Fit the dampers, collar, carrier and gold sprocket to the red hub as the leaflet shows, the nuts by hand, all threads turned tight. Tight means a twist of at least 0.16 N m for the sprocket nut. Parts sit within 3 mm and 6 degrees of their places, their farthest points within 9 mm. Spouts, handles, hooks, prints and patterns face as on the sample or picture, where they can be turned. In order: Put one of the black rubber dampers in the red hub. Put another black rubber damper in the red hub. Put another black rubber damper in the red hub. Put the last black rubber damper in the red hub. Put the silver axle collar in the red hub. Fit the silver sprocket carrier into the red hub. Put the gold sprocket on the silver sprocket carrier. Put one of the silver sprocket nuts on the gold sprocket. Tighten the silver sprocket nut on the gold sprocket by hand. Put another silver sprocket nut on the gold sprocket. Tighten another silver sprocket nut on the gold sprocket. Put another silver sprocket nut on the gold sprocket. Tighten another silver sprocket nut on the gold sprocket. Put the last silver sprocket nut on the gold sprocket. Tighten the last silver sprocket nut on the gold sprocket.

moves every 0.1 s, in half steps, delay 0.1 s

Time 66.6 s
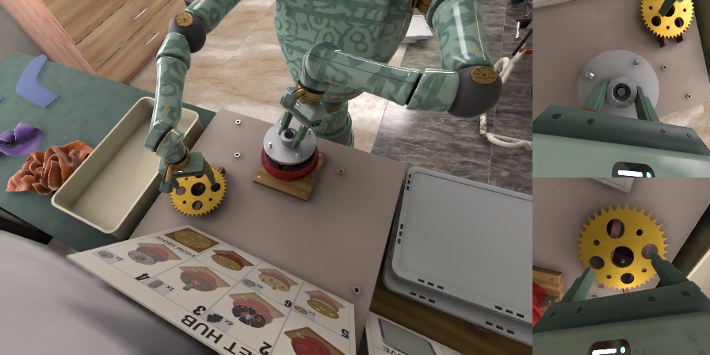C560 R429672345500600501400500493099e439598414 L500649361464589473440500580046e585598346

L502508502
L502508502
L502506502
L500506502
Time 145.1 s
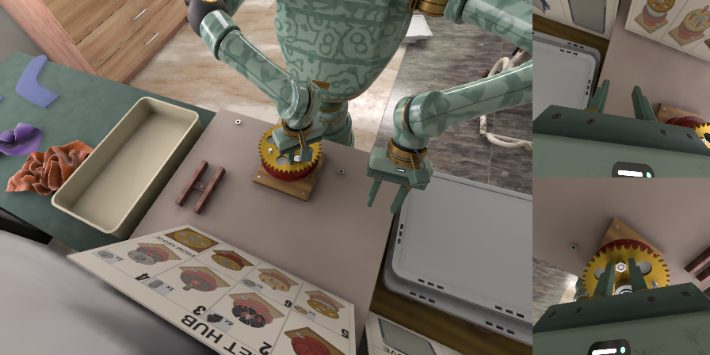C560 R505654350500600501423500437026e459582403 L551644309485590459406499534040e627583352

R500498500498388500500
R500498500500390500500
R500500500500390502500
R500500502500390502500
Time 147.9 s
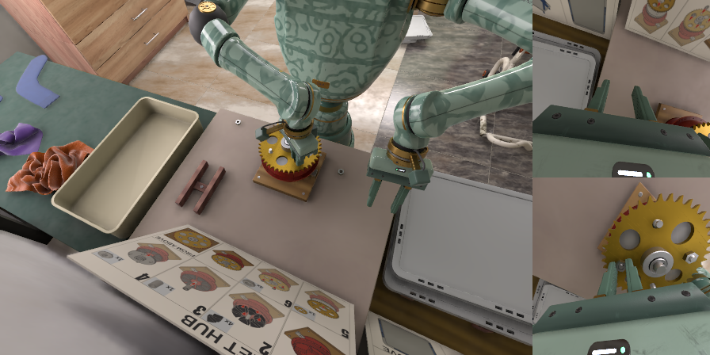C560 R505655350500600500477500597017e457590403 L551644309485590459406499534040e627583352

R500500502500592500500
R500500502500566500510
R500500502500512500509
R500498502500456500500
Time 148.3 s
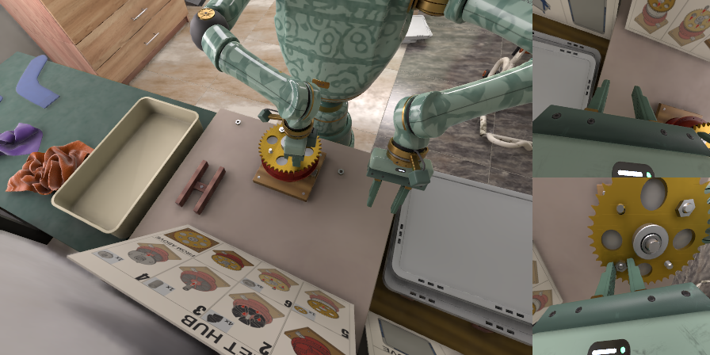C560 R505655350500600500521500598026e457592403 L551644309485590459406500534040e627583352

R500498502500416500500
R502498500500394500500
R500498500500386500500
R500498502500386500500
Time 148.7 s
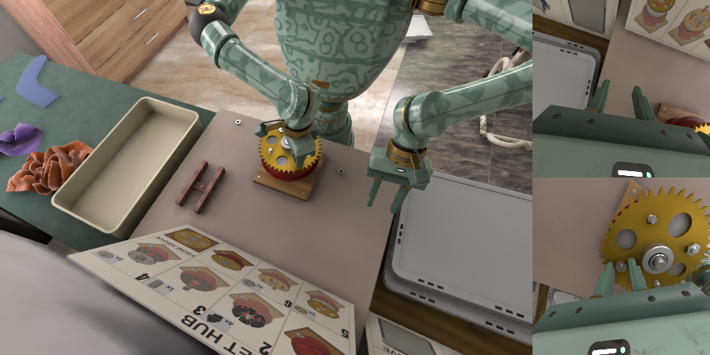C560 R505655350500600501451500587026e457588403 L551644309485590459406500534040e627583352

R500498502498386500500
R500498500498384500500
R500498500500384500500
R500498502500386502500
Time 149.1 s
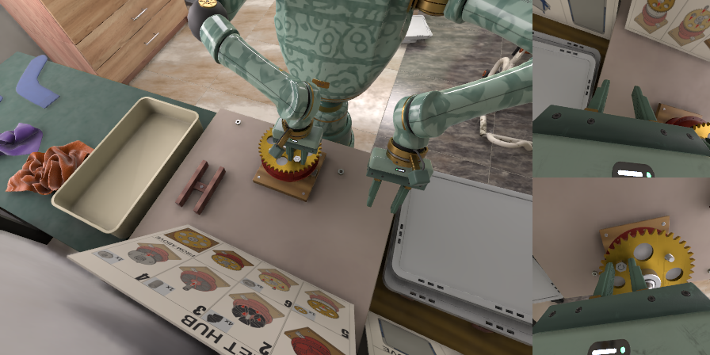C560 R505654350500600501400500509026e458585403 L551644309485590459406500534040e627583352

R500498502500384500500
R500498500500384500500
R500498500498386500500
R500500500498386500500
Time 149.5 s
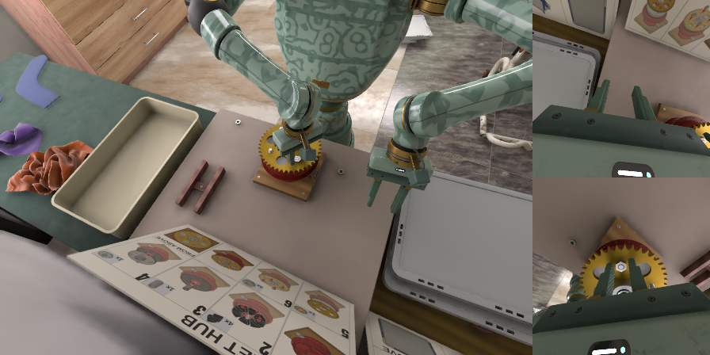C560 R505654350500600500422500437026e459582403 L551644309485590459406500534040e627583352

R500498502500386500500
R500498502500384500500
R500500500500384500500
R500500500500384500500
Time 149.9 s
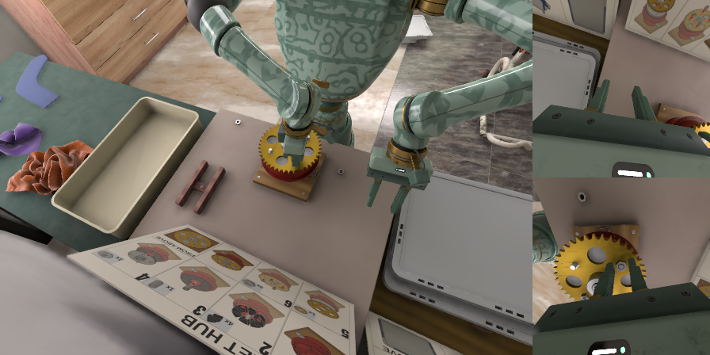C560 R505654350500600500508500400026e459580403 L551644309485590459406500534040e627583352

R500498500498384502500
R500498502498388500500
R500500502500404500500
R500500500500428500500
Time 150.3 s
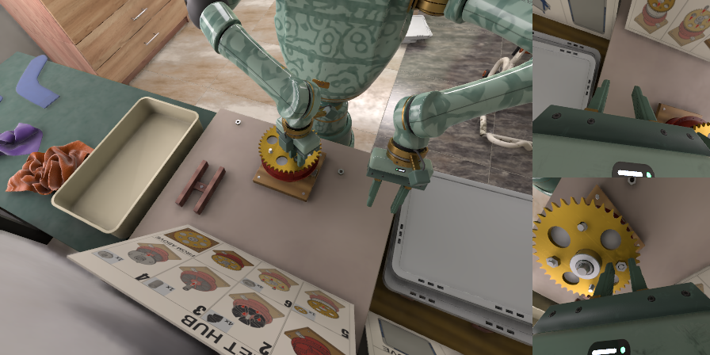C560 R504654350500600499570500429026e460578403 L551644309485590459406500534040e627583352

R500498500500458500500
R500498502
hold
hold
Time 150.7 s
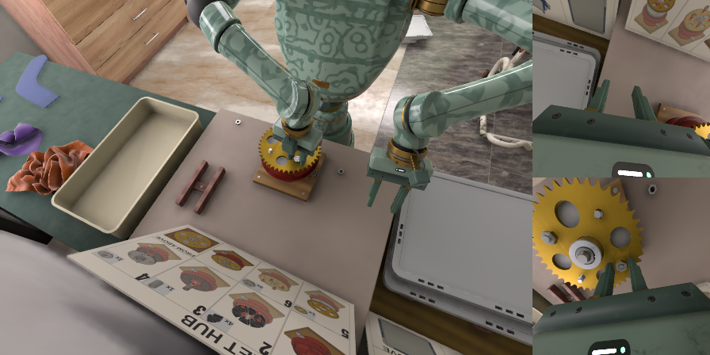C560 R504654350500600499582499443026e460578403 L551644309485590459406500534040e627583352

R500500500500530500475
R500500500500562500500
R500500502500588500500e498510498
R500500502500604500500
